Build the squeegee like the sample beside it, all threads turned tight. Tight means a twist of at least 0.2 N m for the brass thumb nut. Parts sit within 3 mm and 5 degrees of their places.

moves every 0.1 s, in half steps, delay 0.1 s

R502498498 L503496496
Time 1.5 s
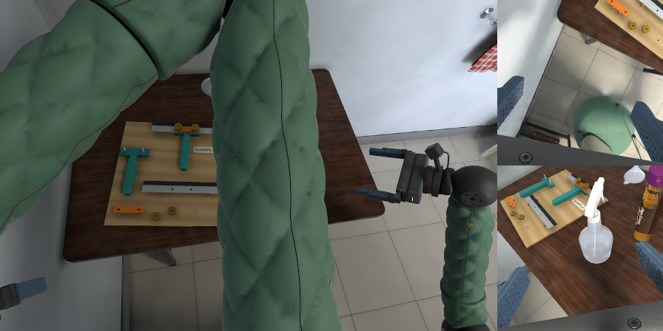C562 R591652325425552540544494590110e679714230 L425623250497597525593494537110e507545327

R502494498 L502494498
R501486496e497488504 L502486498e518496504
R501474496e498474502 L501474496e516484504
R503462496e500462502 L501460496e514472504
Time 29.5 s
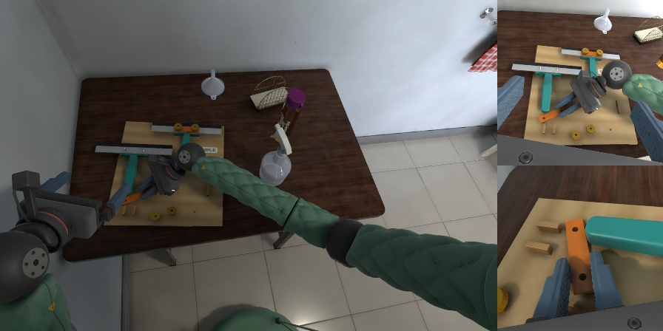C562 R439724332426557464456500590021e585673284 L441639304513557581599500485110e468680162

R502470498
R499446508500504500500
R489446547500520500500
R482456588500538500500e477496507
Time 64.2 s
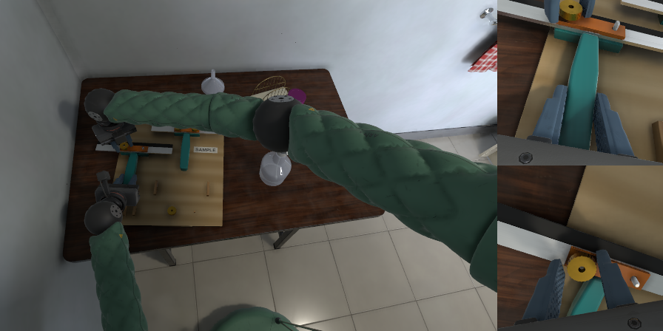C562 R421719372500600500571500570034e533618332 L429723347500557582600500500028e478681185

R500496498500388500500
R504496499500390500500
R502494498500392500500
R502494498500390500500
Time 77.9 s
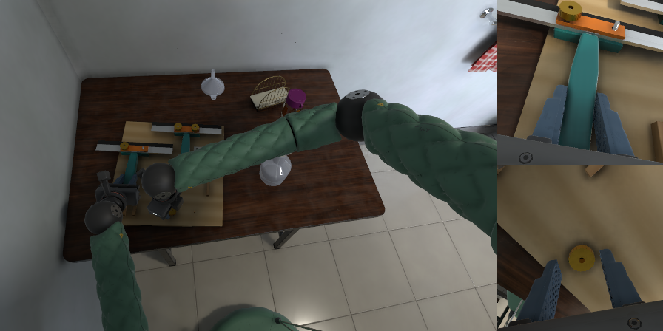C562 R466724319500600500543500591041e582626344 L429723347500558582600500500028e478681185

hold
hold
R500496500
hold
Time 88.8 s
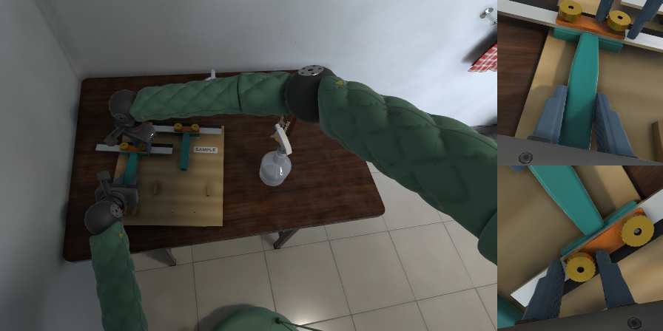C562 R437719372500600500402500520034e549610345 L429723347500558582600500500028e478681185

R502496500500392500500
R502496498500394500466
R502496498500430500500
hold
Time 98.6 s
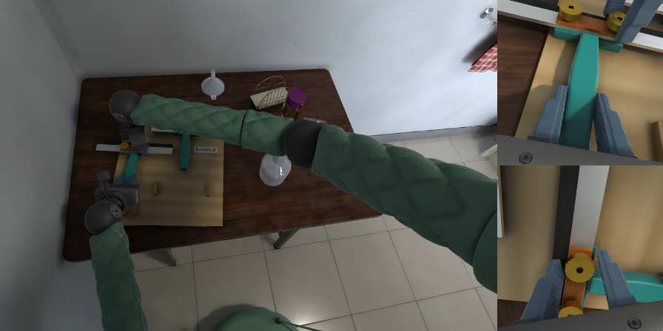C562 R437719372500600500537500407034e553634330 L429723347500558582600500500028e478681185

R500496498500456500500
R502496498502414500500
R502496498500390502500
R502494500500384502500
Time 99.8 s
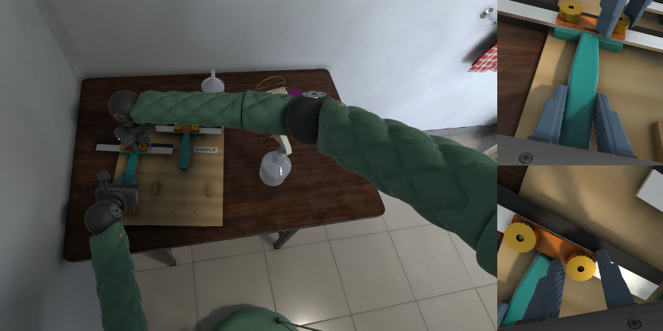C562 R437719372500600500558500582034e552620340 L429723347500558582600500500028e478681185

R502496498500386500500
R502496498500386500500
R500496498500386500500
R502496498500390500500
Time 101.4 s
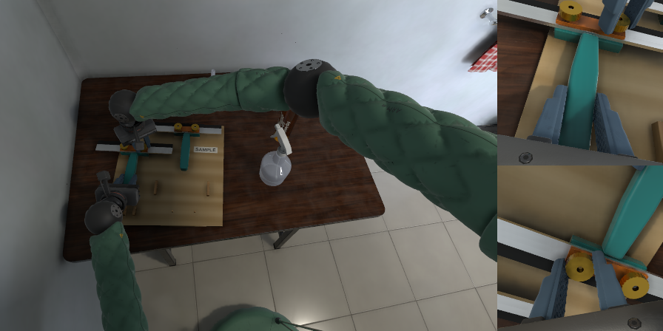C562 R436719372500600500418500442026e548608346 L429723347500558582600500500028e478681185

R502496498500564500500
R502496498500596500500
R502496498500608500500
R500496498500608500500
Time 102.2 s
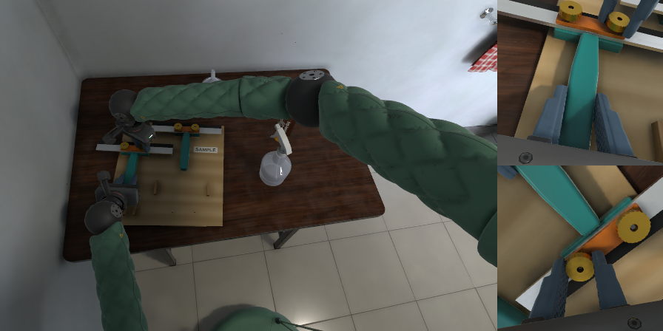C562 R437719372500600499424500565026e550615343 L429723347500558582600500499028e478681185

R502498498502614500500
R502496498502612500500
R502496498500614500500
R500496498500614500500
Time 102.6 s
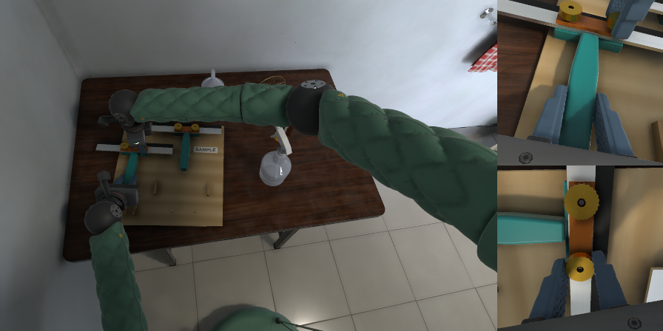C562 R436719372500600500497500600026e552619341 L429723347501557582600500499028e477681184

R502496498502618500500
R502496498502618500500
R502498498500614500500
R500496498500614500500e484526473
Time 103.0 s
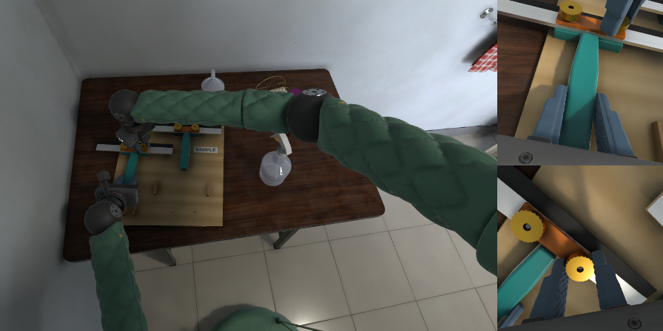C562 R436719372500600500574500567026e552623338 L429723347501558582600500499028e477681185

R501496496500614500500
R503498496500616500500
R501498496500616500500
R500498498500614500500
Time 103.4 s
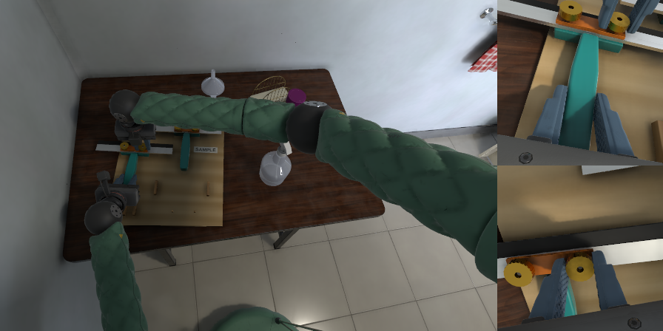C562 R437719372500600500599500489026e553628334 L429723347500558582600500499028e478681185

R500496498500616500500
R500496498500616500500
R501496496500610500500
R503496496500574500500
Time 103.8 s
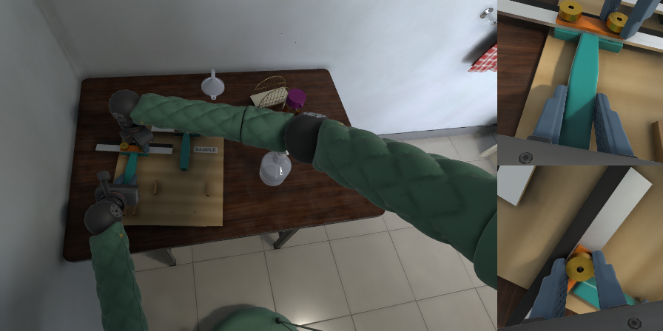C562 R436719372500600500557500418026e552633330 L429723347500558582600500500028e478681185

R503496496500528500500
hold
hold
R500496498500500502510
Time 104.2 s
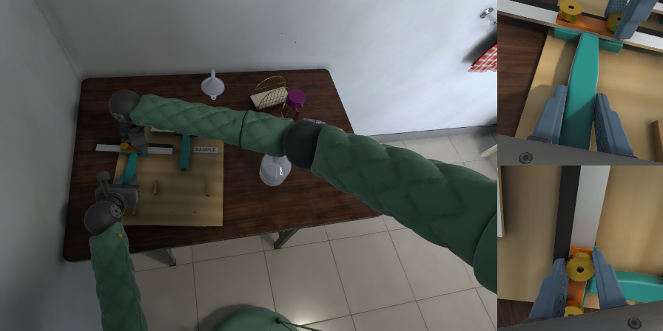C562 R437719372500600500538500407026e553634329 L429723346500558582600500499028e478681185

R500496498500500502508
R500496498500500500500
hold
R502496498500478500500
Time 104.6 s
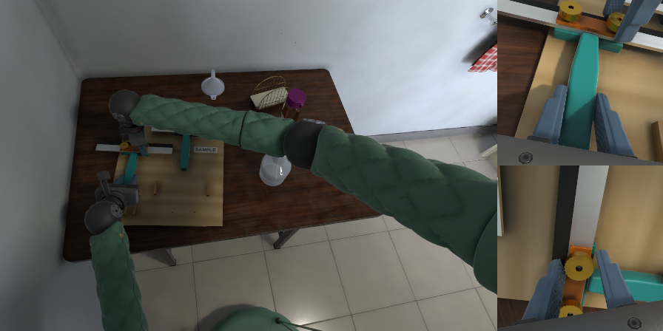C562 R436719372500600500538500407034e552634329 L429723347500558582600500500028e478681185

R502496498500434500500
R502496500500400500500
R504498501500386500500e484478512
R504496501500384502500
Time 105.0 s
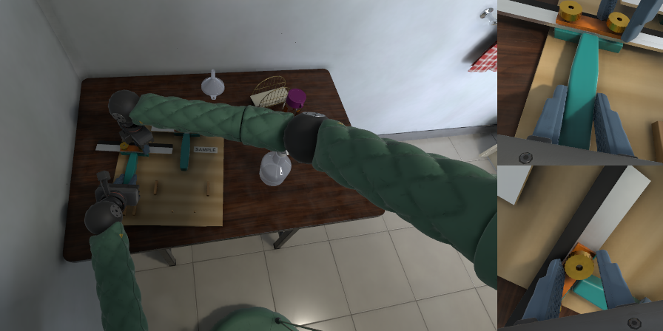C562 R436719372500600500586500448034e552630333 L429723347500558582600500500028e478681185

R502496498500386502500
R502496498500386500500
R500496498500384500500
R502496498500384500500
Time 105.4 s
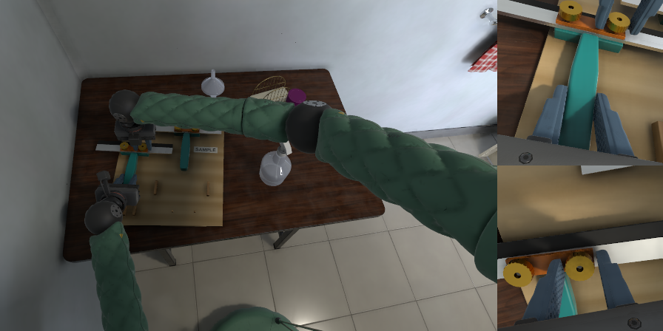C562 R436719372500600500595500530034e552625337 L429723347500558582600500500028e478681185

R502494498500384500500
R502496498500386502500
R502496498500382502500
R502496498500386500500
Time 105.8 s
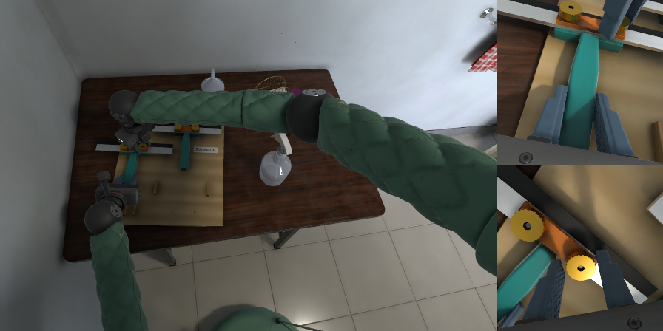C562 R437719372500600500540500592034e552620340 L429723347500558582600500500028e478681185

R500496498500384500500
R500494500500386500500
R502496498500388500500
R502496498500388500500
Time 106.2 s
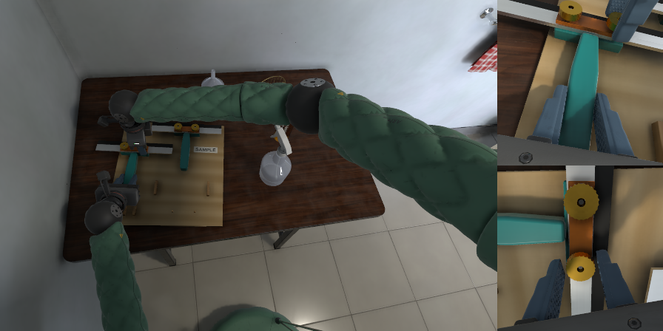C562 R436719372500600500457500590034e551616343 L429723347500558582600500500028e478681185

R502496498500390500500
R502496498500388500500
R502496498500390500500
R502494498500390500500
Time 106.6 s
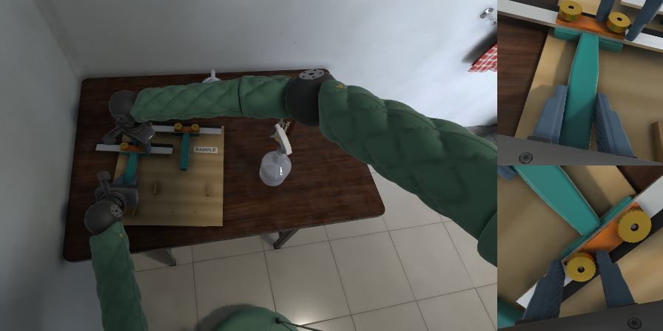C562 R437719372500600500405500530034e550612344 L429723347500558582600500500028e478681185

R500496498500390500500
R500496498500390500500
R502496498500398500466
R502496498500432500500
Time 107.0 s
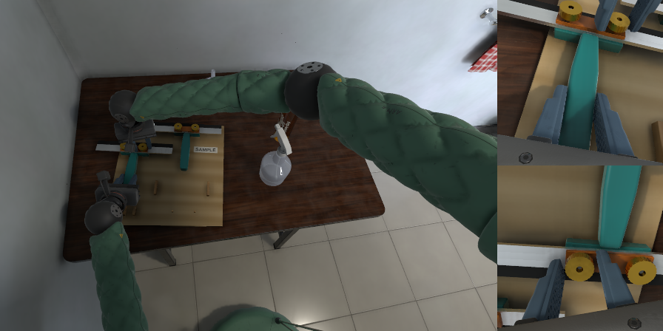C562 R436719372500600500412500453034e549609346 L429723347500558582600500500028e478681185

R502496498500472500500
hold
R502498498500506500500
R502498498500542500500e487524480
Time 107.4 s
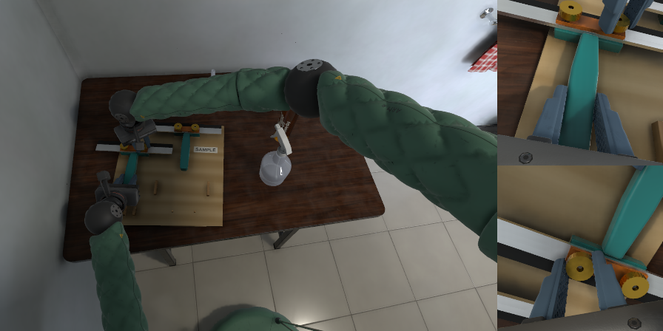C562 R436719372500600500417500444025e549608346 L429723347500558582600500500028e478681185

R502498498500582500500
R502498498500604500500
R502498498500612500500
R502498498500610500500
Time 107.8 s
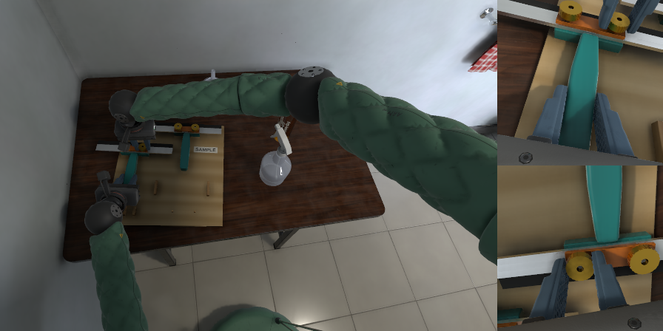C562 R436719372500600500400500510025e550612344 L429723347500558582600500500028e478681185

R502498498500610500500
R502498498500610500500
R502498498500612500500e489528478
R502498498500610502500
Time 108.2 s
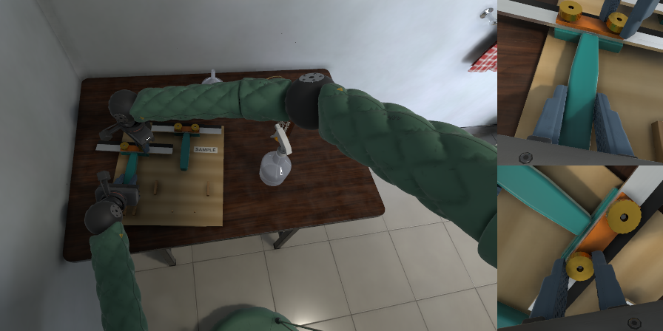C562 R436719372501600500438500579025e550616342 L429723347500558582600500499028e478681185

R502498498500614502500
R502498498500614500500
R500498498500616500500
R500498498500616500500
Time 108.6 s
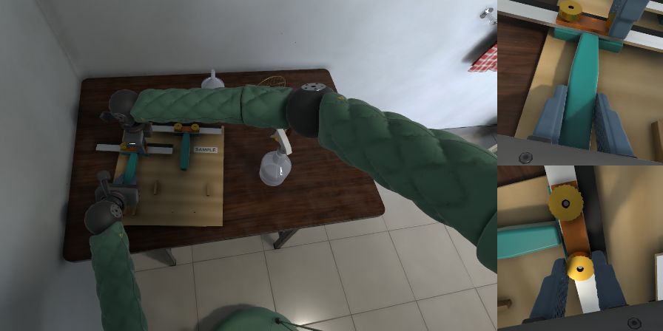C562 R436719372500600500519500598025e552620340 L429723347500558582600500499028e478681185

R500498498500614500500
R503498496502614500500
R503498496502614500500
R502498498500614500500e484526471
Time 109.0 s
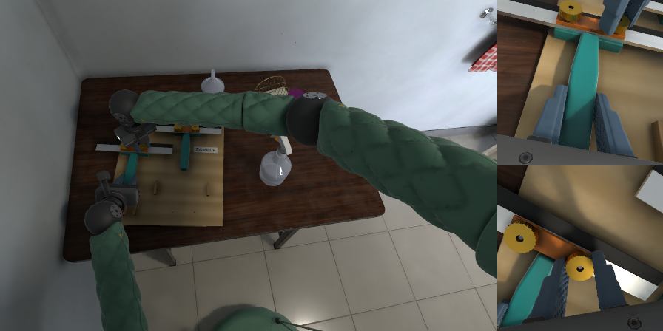C562 R437719372500600500586500550025e553624338 L429723347500557582600500499028e478681184

R500498498500614500500
R500498498500616500500
R501498496500616500500
R501498496500618500500
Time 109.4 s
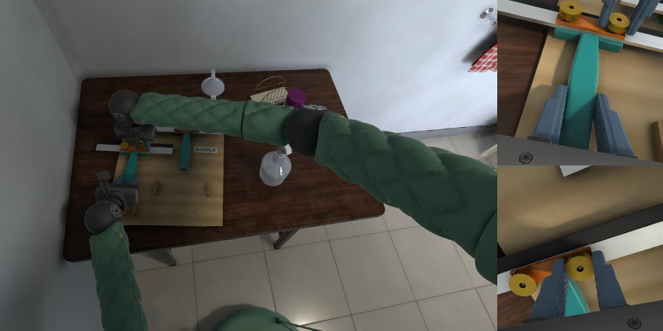C562 R437719372500600500595500468025e553629333 L429723347500558582600500500028e478681185

R501498496500616500500
R500498498500616500500
R500498498500592500500
R502498498500550500500
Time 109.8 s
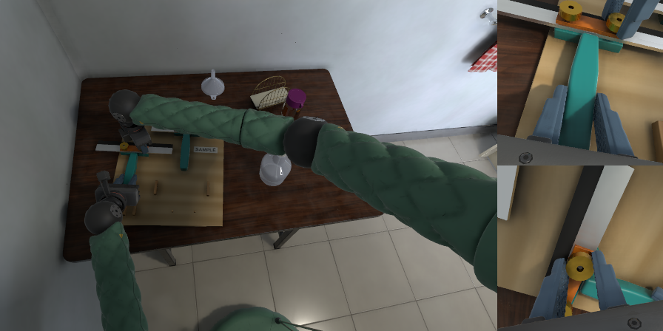C562 R436719372500600500543500410025e552634329 L429723347500558582600500500028e478681185

hold
hold
R500498498500500500510
R500498498500500500509
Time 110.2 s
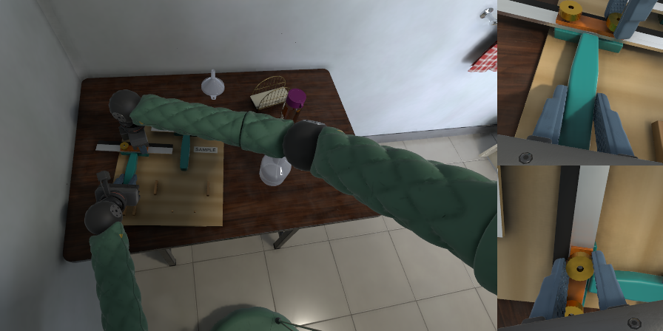C562 R437719372500600500537500407025e552634329 L429723347500558582600500500028e478681185

hold
R500494498
R500494498502494502500
R502494498500456502500
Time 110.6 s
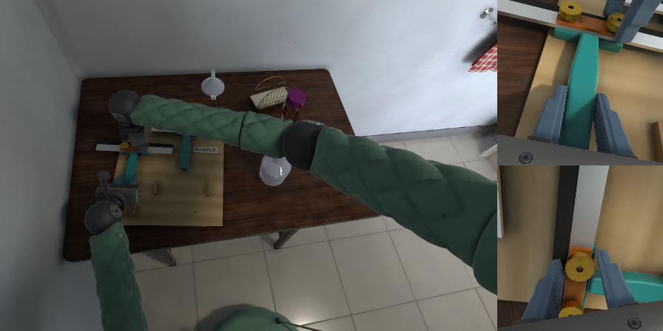C562 R436719372500600500538500408034e553634329 L429723347500558582600500500028e478681185

R502496498500412500500
R502494500500392500500e480478511
R502496498500386500500
R502496498500386500500
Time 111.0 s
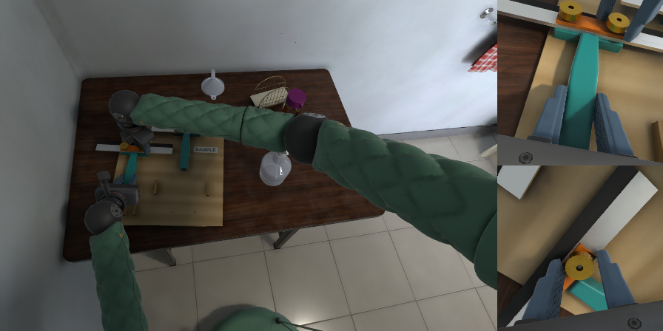C562 R436719372500600500590500456034e553631332 L429723347500558582600500500028e478681185

R502496498500386500500
R502498498500386500500
R500494500500388502500
R502496498500386502500
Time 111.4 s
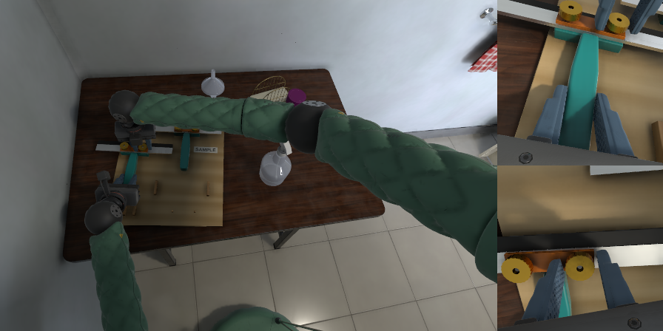C562 R436719372500600500592500539034e552625336 L429723347500558582600500500028e478681185

R502496498500386500500
R502496498500386500500
R502494498500386500500
R502496498500386500500
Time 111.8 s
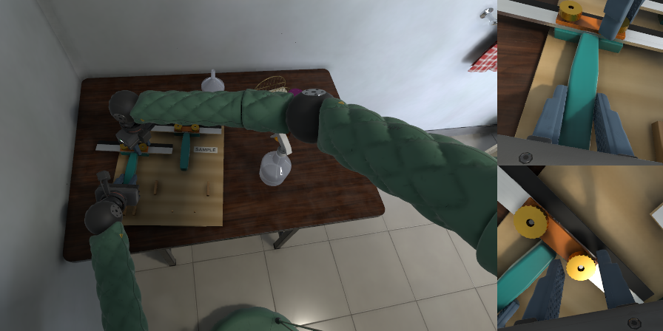C562 R436719372500600500533500594034e552620340 L429723347500558582600500500028e478681185

R502496498500386500500
R502496500500402500466
R502496498500440500500
hold
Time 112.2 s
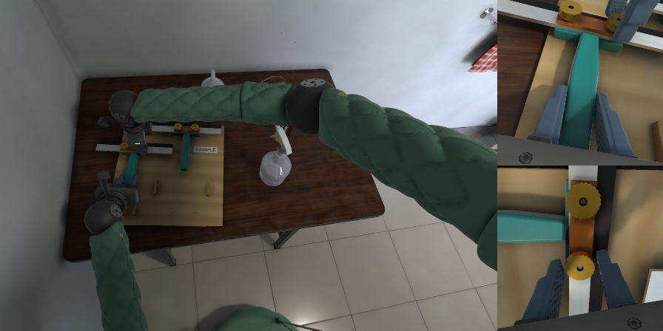C562 R437719372500600500467500594026e551616342 L429723347500558582600500500028e478681185

hold
R500496498498516500500
R500496498500556500500e485520480
R500496498500594500500
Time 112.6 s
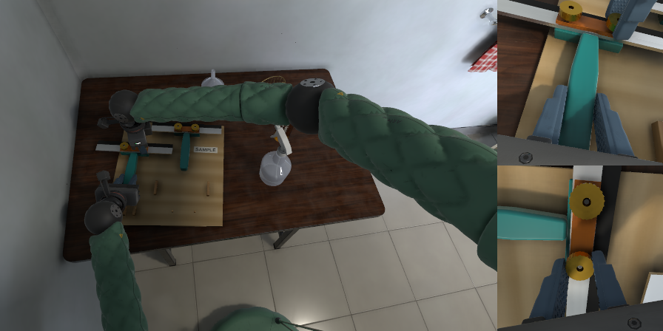C562 R436719372500600500483500598025e551618341 L429723347500558582600500500028e478681185

R503496496500612502500
R502496498500614500500
R502496498500616500500
R500496498500614500500
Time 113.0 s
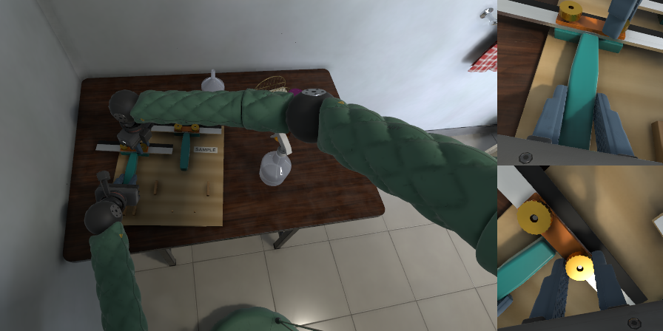C562 R437719372500600500561500579026e552622338 L429723347501558582600500499028e477681184

R500496498500614500500
R501496496502616500500
R503498496502616500500
R500498498500616500500
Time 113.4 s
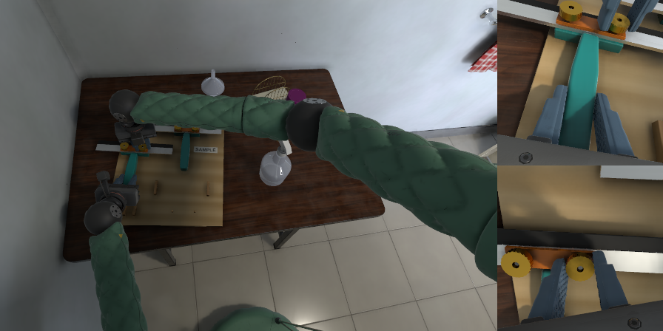C562 R436719372500600500600500508026e553627336 L429723347500558582600500500028e478681185

R500498498500618500500e480526469
R501498496500616500500
R501498496500616500500
R500498498500616500500
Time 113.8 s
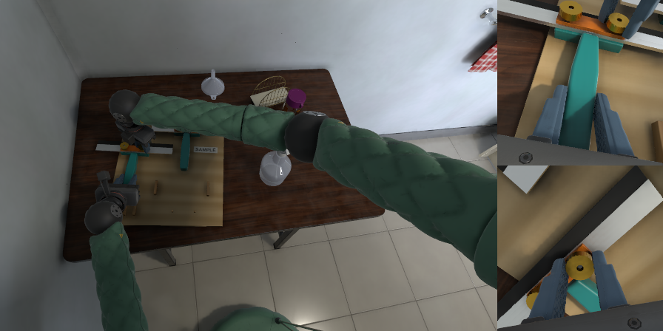C562 R436719372500600500571500430027e553632331 L429723347500558582600500499028e477681185

R502498498500590500500
R502498498500544500500
hold
hold
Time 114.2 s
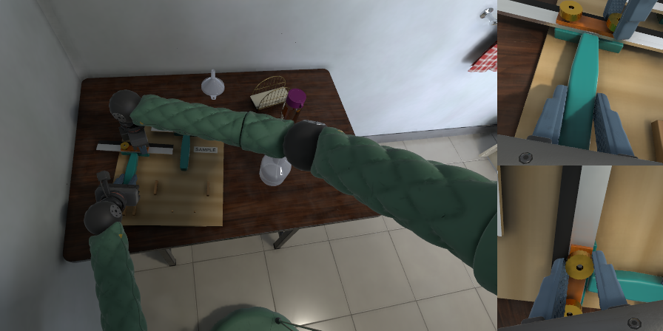C562 R437719372500600499538499408026e552634329 L429723347501558582600500499028e477681185

R502498500502500500514 L500496498500498500527
hold
hold
R500496498
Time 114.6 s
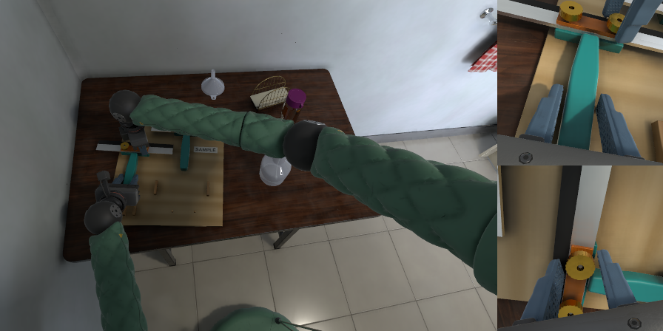C562 R437719372500600500538500408040e552635329 L429723347500558582600500499055e477681185

hold
hold
R502492498 L502492498
R502470498 L502470498
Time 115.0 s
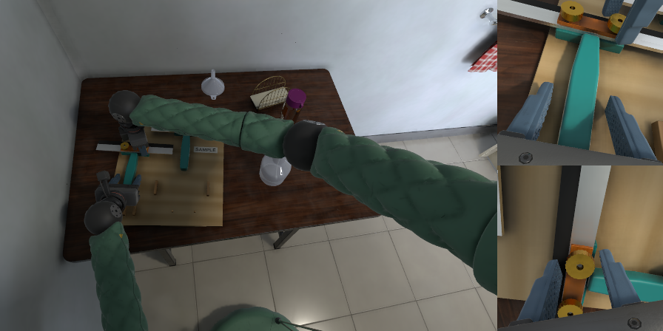C562 R436719372500600500538500408040e553634329 L429723346500558582600500500055e478681185

R505444495 L501446494
R517426476 L502428472
R533426454 L504426446
R541434435 L503432424
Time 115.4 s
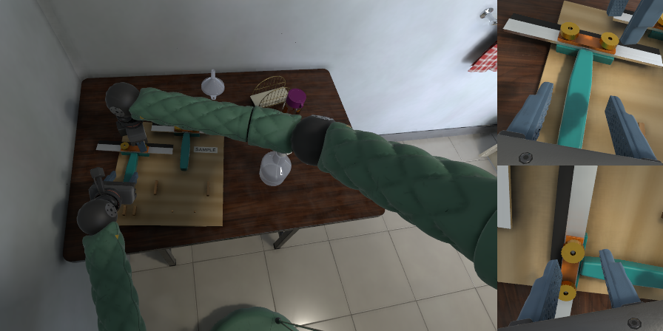C562 R440706367500600501538501407040e561634333 L429710341500558582600500500055e479682179

R547442424 L502440413e503502436
R550450420498500500500 L500450411e503500434
R547454426 L500454415e501498437
R536466444 L501464437e497498453
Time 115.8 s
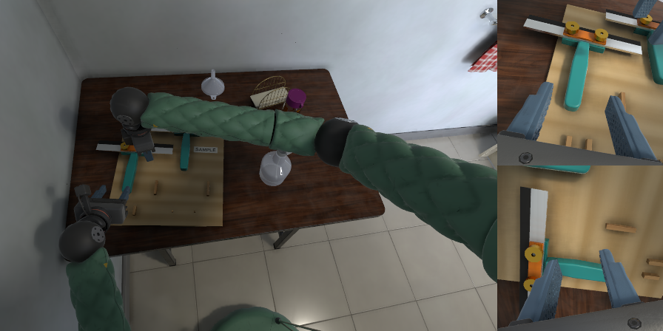C562 R450694351499600501538501407040e575637334 L429698322500558582600500500055e481682162

R523478463 L500478460e496498473
R513490482e501508492 L499490480e495498491
R505496493 L501494494e495500503
Le495500509
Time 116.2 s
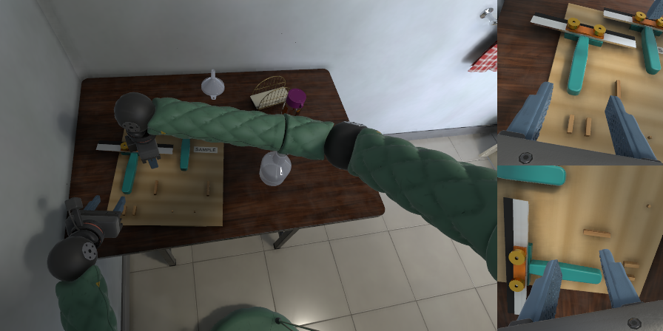C562 R453692346500600500538500407040e578639333 L429695317500558582600500500055e481681158

hold
hold
hold
hold
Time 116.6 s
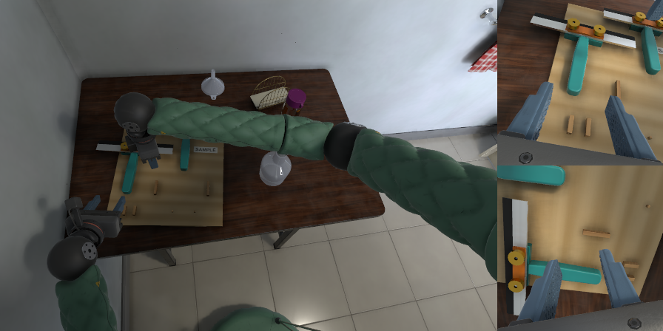C562 R453692346500600500538500407040e578639333 L429695317500558582600500500055e481681157

hold
hold
hold
hold
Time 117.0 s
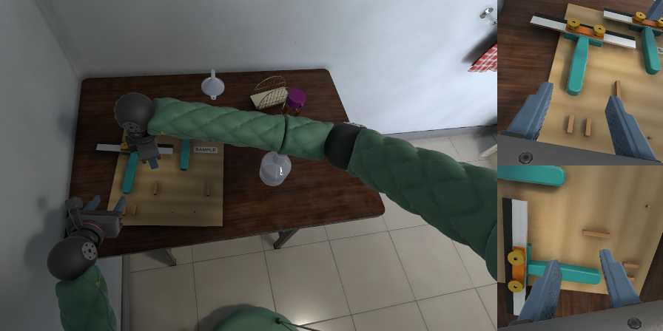C562 R453692346500600500538500407040e578639333 L429695317500558582600500500055e481681157

done
